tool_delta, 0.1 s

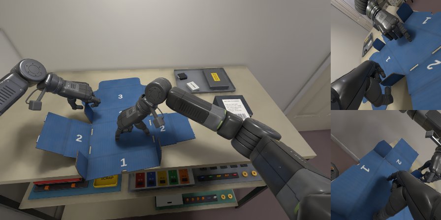R -115 513 345, -2 100 1, -98 -1 -22, 71, tips 17 -13 122, 15 101 125, 6 44 75, -10 40 66, -22 39 59. L -300 476 455, -4 98 20, -97 0 -23, 16, tips 17 -23 107, 17 -66 108, 6 -44 75, -10 -40 66, -21 -39 59. Base. Head -13 42. Camera 526, 1 73 68, 100 -2 0

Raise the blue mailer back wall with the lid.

R502497515502501500485t502504501i501491502m500500500r500500500l500500500 L499500501500500500494t501496500i501505500m500500500l500500500 B500500500
